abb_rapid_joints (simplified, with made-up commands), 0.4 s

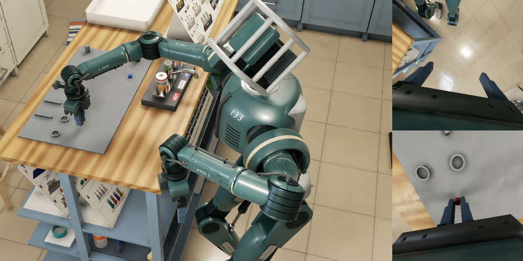R joints 80 47 -85 64 -95 85 49, 567 -373 46, 0 0 -100, -53 -85 0, 14. L joints -26 127 46 123 125 -83 53, 344 237 257, 0 0 -100, 0 100 0, 110. Torso joints 404. Base. Camera 529 1164 1485, -18 -68 -71, -97 25 0
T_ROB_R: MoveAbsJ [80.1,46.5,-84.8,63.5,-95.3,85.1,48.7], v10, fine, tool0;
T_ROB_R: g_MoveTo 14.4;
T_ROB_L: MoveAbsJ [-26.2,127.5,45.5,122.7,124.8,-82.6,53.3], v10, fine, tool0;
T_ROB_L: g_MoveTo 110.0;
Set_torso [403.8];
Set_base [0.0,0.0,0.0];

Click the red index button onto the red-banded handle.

T_ROB_R: MoveAbsJ [82.3,63.2,-82.8,87.3,-93.5,90.1,55.7], v300, fine, tool0;
T_ROB_R: g_MoveTo 0.0;
